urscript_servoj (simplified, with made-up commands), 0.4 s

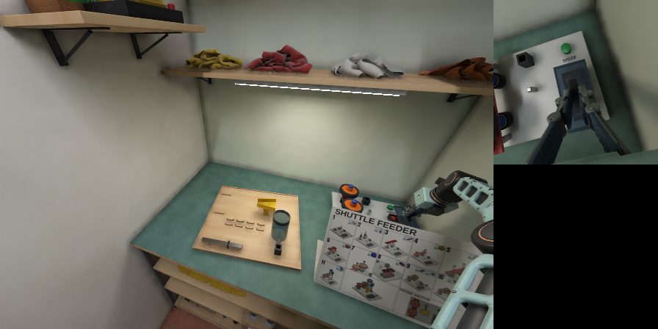R joints 40 70 33 45 -24 49 -19, 744 -326 136, 40 -1 -92, -3 -100 0, 13. Torso joints 401. Base. Camera 4 165 756, 78 28 -56, 33 -94 0
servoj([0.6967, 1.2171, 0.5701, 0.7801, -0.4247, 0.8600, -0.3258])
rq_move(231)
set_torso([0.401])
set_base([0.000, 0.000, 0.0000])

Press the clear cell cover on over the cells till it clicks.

servoj([0.6976, 1.2723, 0.5735, 0.7575, -0.4249, 0.8345, -0.3787])
rq_move(255)
